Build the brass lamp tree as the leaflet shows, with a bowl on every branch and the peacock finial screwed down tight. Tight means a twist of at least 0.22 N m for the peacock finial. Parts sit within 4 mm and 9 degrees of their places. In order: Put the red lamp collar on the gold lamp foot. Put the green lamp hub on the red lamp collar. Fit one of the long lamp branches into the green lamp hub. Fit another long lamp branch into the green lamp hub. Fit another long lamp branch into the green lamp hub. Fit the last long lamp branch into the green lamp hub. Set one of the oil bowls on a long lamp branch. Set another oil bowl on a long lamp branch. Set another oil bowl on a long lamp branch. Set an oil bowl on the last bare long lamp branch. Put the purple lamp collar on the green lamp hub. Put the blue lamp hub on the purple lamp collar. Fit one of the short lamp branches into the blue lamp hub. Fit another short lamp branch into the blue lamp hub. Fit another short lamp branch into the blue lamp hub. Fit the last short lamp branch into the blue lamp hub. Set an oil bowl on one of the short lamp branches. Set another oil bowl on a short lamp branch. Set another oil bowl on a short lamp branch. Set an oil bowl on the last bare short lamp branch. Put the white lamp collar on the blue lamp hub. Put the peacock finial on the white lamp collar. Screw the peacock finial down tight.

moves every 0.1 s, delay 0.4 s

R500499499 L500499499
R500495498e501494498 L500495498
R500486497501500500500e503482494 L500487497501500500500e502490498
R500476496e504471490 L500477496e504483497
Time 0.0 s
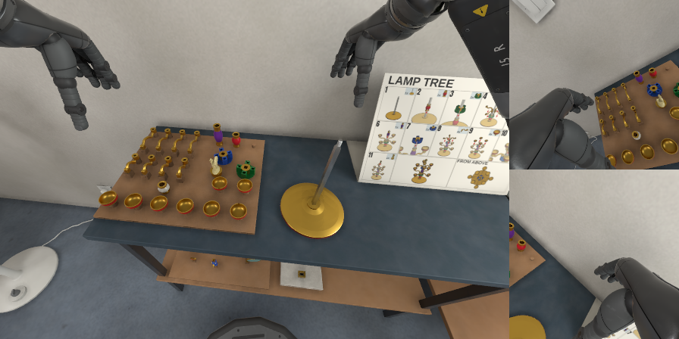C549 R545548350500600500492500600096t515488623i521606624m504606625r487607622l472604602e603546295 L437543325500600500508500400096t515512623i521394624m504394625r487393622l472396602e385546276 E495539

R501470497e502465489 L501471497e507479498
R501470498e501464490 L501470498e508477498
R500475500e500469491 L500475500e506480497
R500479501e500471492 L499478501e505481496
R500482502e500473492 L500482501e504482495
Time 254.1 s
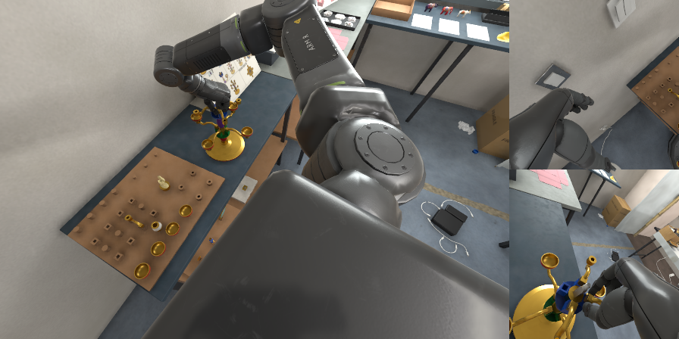C557 R470619388500600506593498537004t517534624i517561625m506545563r490543556l478542551e517542362 L372537248521597485579474445096t515512623i521394624m504394625r487393622l472396602e384533180 E445557

Rt499498500i499502500m500500504r500500504l500499504
Rm500501503r500501503
Rt499499500m500500502r500500502l500500502
R501497499m500500502r500500502
R502492497m500500502
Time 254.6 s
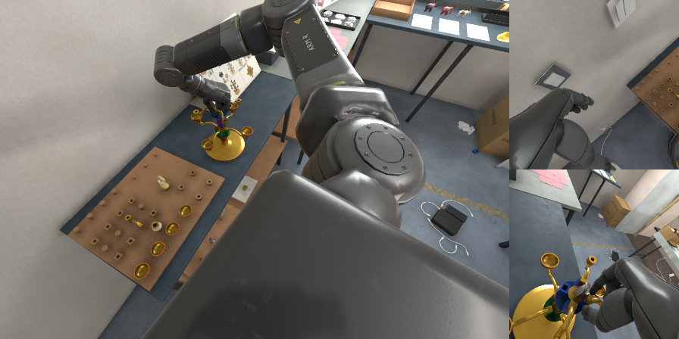C557 R470619388500600506593498537010t516529624i516564625m507543570r490541561l478540556e517542362 L372537248521597485579474445096t515512623i521394624m504394625r487393622l472396602e384533180 E445557

R502485493r500499501l501500501
R500481488500499500500r500499501e503488499
R496481484500495501500t500499500i500502500e502487499
R487487477499487503500r500499501e502490499
R480493472497478506500
R474500467495468508500
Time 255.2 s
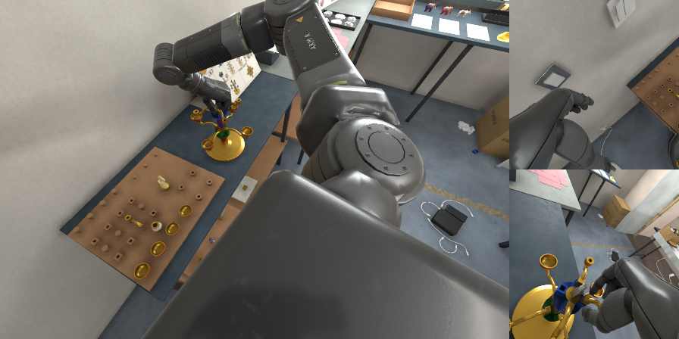C557 R470616387499600506593498538011t515528624i516565625m507544574r490541565l478540559e519541362 L372537248521597485579474445096t515512623i521394624m504394625r487393622l472396602e384533180 E445557

R471500465493461510500
R470504464491455510500
R471507467490453509500e512501501
R472510470489452506500e508503501
R473512471489450504500e506503501
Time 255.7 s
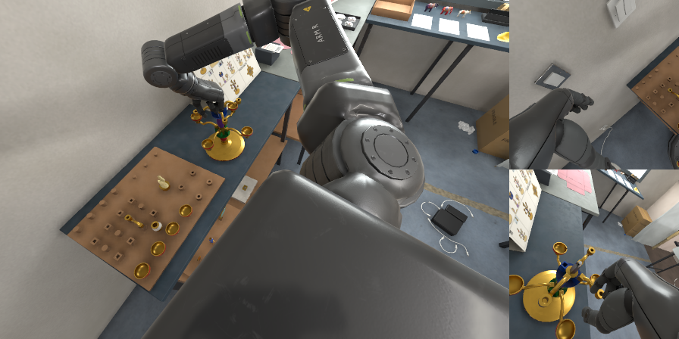C557 R463611376491600501579506561013t515527624i516567625m507544574r490540566l479540559e521537362 L372537248521597485579474445096t515512623i521394624m504394625r487393622l472396602e384532180 E445557

R474515473490451503500e501508501
R474516474492451502500e495507501
R474515473494450501500e487507500
R474515473495449500500e480507499
R475516472497450500500e476509498
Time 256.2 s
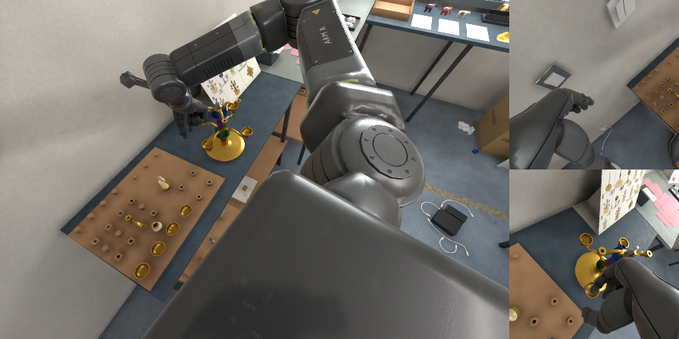C557 R448616359489596474510527596013t515527624i516567625m507544574r490540566l479540559e524538363 L372538248521597485579474445096t515512623i521394624m504394625r487393622l472396602e383533180 E445557

R475514472498451502500e474509497
R475515471500451504500e473511496
R476515471500451505500e473511495
R476516470500452507500
R476515470499452508500
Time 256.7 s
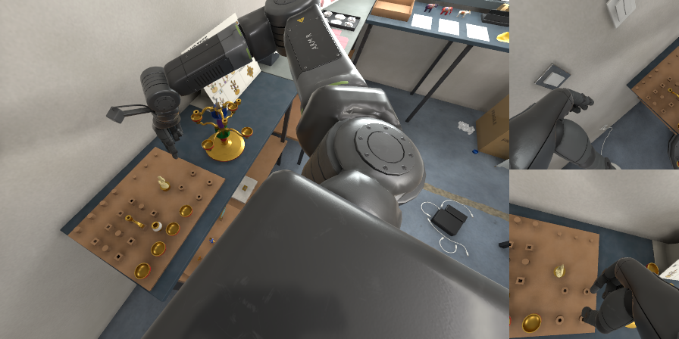C557 R436624345517593466436536567013t515527624i516567625m507544574r490540566l479540559e517542363 L372538248521597485579474445096t515512623i521394624m504394625r487393622l472396602e384533180 E445557

R477516470498453510500
R476516469497453511500
R475518467494454511500
R473519466492455511500
R472520465491458509500e461537471
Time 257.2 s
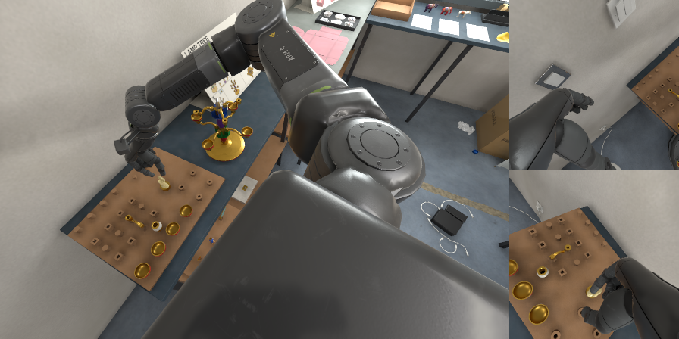C557 R424631331529595486404529497013t515527624i516567625m507544574r490540566l479540559e504549360 L372537248521597485579474445096t515512623i521394624m504394625r487393622l472396602e384533180 E445557

R472520466491463508500
R477520470493472506500
R484522476495481504500
R493519486498491502500
R500516493499497501500
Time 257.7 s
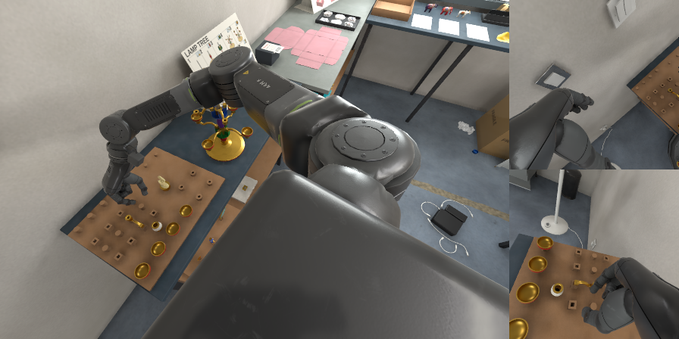C557 R411641315519598495432509428013t515527624i516567625m507544574r490540566l479540559e488566351 L372537248521597485579474445096t515512623i521394624m504394625r487393622l472396602e384533180 E445557

R503509498
hold
hold
hold
hold
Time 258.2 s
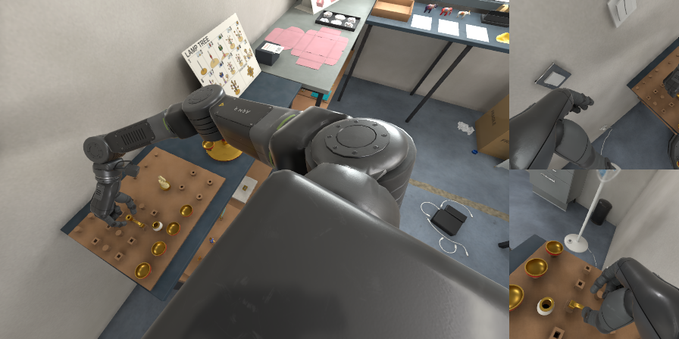C557 R404651305516598492455500411013t515527624i516567625m507544574r490540566l479540559e476577338 L372538248521597485579474445096t515512623i521394624m504394625r487393622l472396602e384533180 E445557

hold
R502499501
hold
R501499501
hold
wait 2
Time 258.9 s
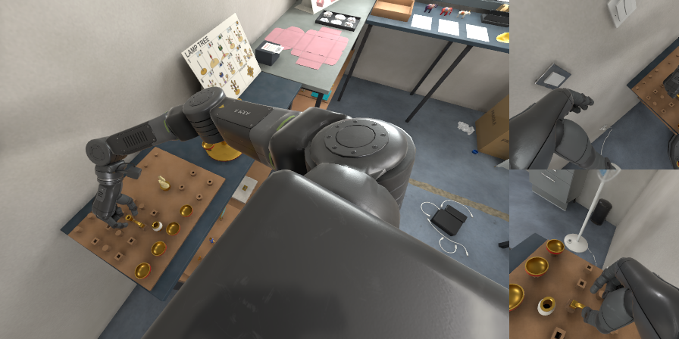C557 R404652305516598492455500411013t515527624i516567625m507544574r490540566l479540559e476578338 L372538248521597485579474445096t515512623i521394624m504394625r487393622l472396602e384533180 E445557

R506505498
R510512497
R512520497
R510523497t500502500i499499500
R506521498t500504500i500497500e499509493
R503515499
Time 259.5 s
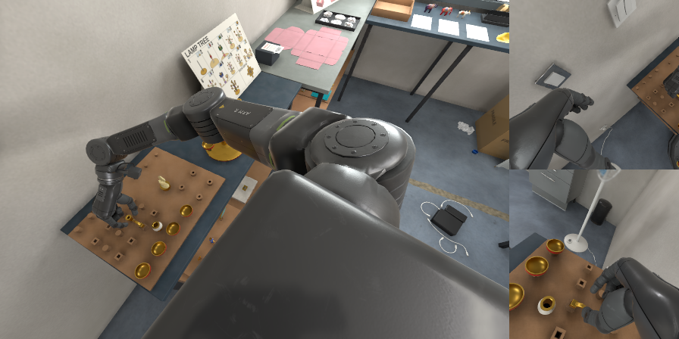C557 R404652305515598492455500411013t515527624i516567625m507544574r490540566l479540559e477578338 L372538248521597485579474445096t515512623i521394624m504394625r487393622l472396602e384533180 E445557

R501508500t500500501
Rt500504499i500496499r500500499
Rt500501500i499500500r500501500
Rt500504499i500498500
Rt501508498i501494498m500500498r500500498l500500498
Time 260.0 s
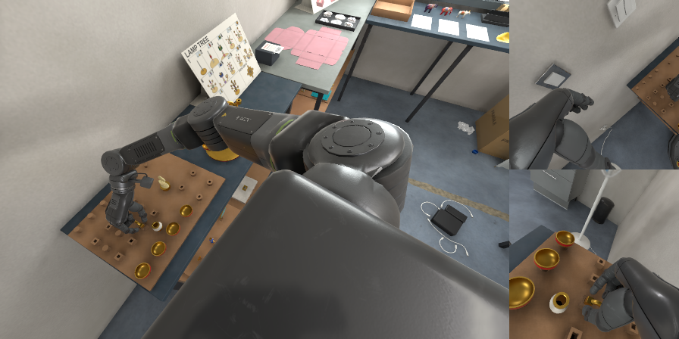C557 R408662304516598492455500411009t515530624i516565625m507544574r490540566l479540559e478583336 L372538248521597485579474445096t515512623i521394624m504394625r487393622l472396602e384533180 E445557

Rt500503501i500497501m499500500r500499500l500499501
Rt500496501i500499501r500500501
Rt500502499i500499499m500500501r500500501l500500501
Rt501513496i502489496m500500498r500501498l500501498
Rt502521493i503482493m500500497r500500497l501500497
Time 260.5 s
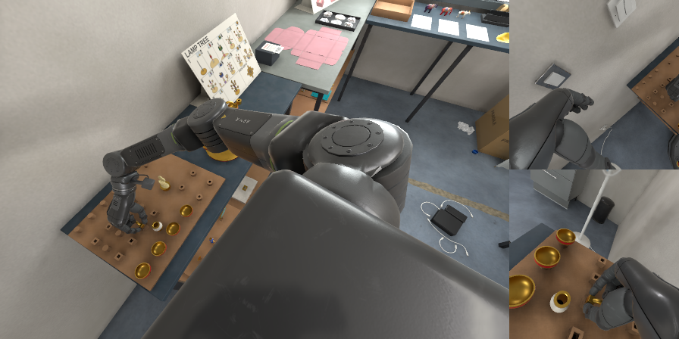C557 R408663304515598492455500411003t515535623i516561624m507544573r490541566l479540559e478584336 L372538248521597485579474445096t515512623i521394624m504394625r487393622l472396602e384533180 E445557

Rm500500497r500500497l501501497
Rm500500497r500500497
Rm500500497r500500497l501500498
Rm500500497r500500497l500500498
Rm500500497r500500497l500500498
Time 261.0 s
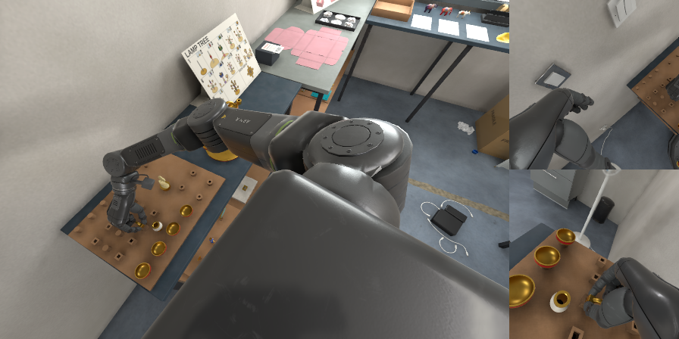C557 R408663304515598492455500411000t516536624i516558624m506544572r490540564l479539558e478584336 L372538248521597485579474445096t515512623i521394624m504394625r487393622l472396602e384533180 E445557

hold
R501495500m500500497r500501497l500501498
R501490500
R501484500m500500497l500501498
R501481500
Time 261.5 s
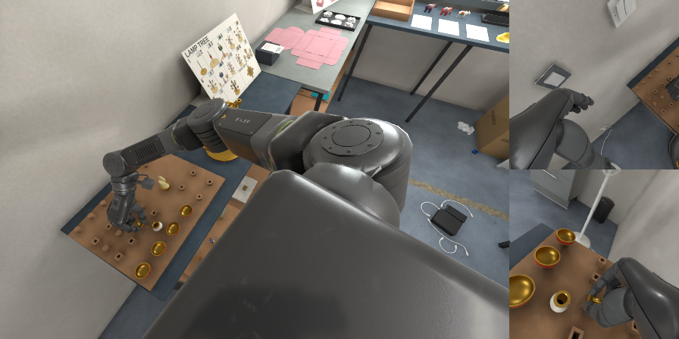C557 R408663304515598492455500411000t516536624i516558624m506544567r490540560l479540554e478584336 L372538248521597485579474445096t515512623i521394624m504394625r487393622l472396602e384533180 E445557

R501479500m500501498r499501499l500501499
R501479500
R501482500
Rr500502499
hold
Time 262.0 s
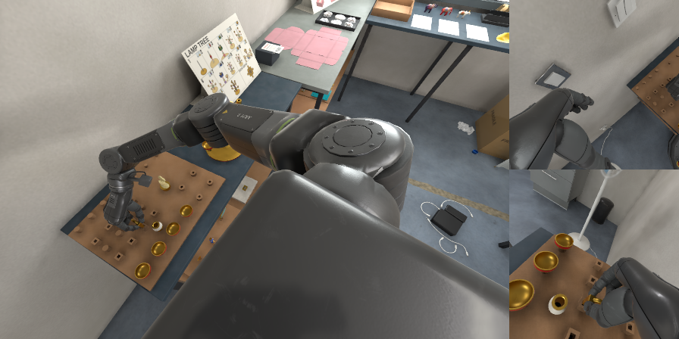C557 R408658304515598492455500411000t515537624i516558624m506544563r490541557l478541551e479581338 L372538248521597485579474445096t515512623i521394624m504394625r487393622l472396602e384533180 E445557

hold
hold
hold
R502491502
R504484505
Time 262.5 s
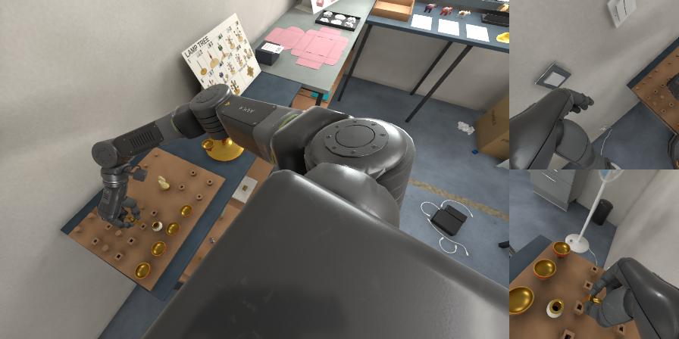C557 R408652304515598492455500411000t515537624i516558624m506545562r490543556l478542551e480578340 L372538248521597485579474445096t515512623i521394624m504394625r487393622l472396602e384533180 E445557

R509479515500501501500e510486515
R515480524500503500500
R521477535500505501500
R525474542500506501500
R529471549501508501500e541480527
R530469552501510501500e542480524
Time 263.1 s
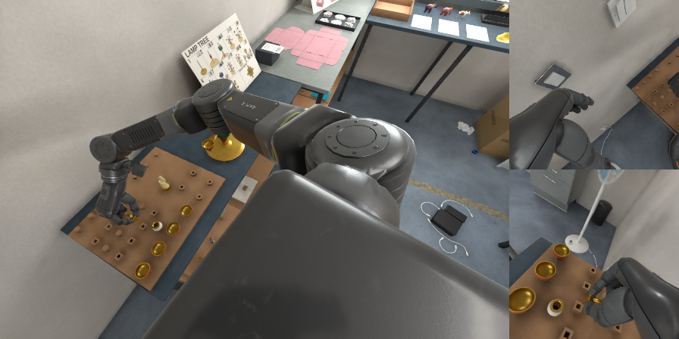C557 R409648306515598492455500411000t515537624i516558624m506545562r490543556l478542551e482575343 L372538248521597485579474445096t515512623i521394624m504394625r487393622l472396602e384533180 E445557

R531467553500512501500e545478522
R531468552500512501500
R531468553501513501500
R531467553501513501500
R531468553501514501500e539483507
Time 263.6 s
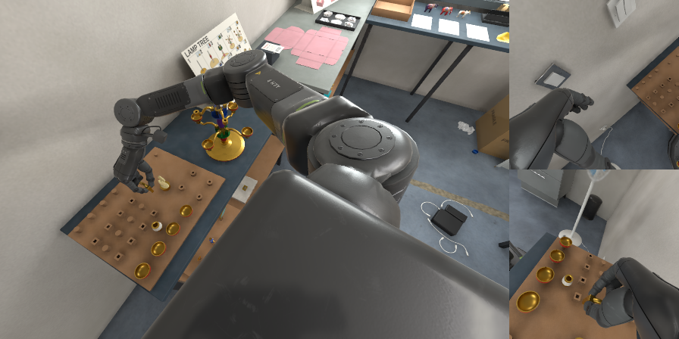C557 R420635327512599491444500417000t515537624i516558624m506545562r490543556l478542551e499566356 L372538248521597485579474445096t515512623i521394624m504394625r487393622l472396602e384533180 E445557

R531468552501514501500e534483505
R531468552501514501500e531484503
R531469553501513501500
R532474554502512501500
R531478555502511501500
